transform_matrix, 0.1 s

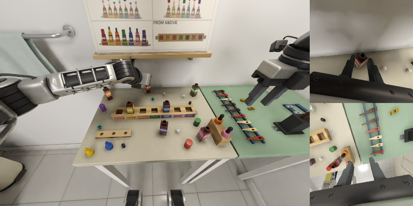R 349 -319 172, 0 0 -100, 0 -100 0, 42. L 586 51 90, 73 -23 -64, -30 -95 0, 32. Base. Head 0 45. Camera 121 0 394, 71 0 -71, 0 -100 0
right matrix: 1.000 -0.001 0.000 0.349 -0.001 -1.000 0.000 -0.319 0.000 0.000 -1.000 0.172; gripper: 0.042
left matrix: 0.615 -0.304 0.728 0.586 -0.192 -0.953 -0.235 0.051 0.765 0.005 -0.644 0.090; gripper: 0.032
base: 0.000 0.000 0.000
head: -0.003 0.785

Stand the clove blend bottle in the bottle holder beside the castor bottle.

right matrix: 1.000 0.000 0.000 0.349 0.000 -1.000 0.000 -0.319 0.000 0.000 -1.000 0.172
left matrix: 0.617 -0.295 0.730 0.597 -0.194 -0.955 -0.223 0.046 0.763 -0.004 -0.646 0.086
base: 0.000 0.000 -0.001
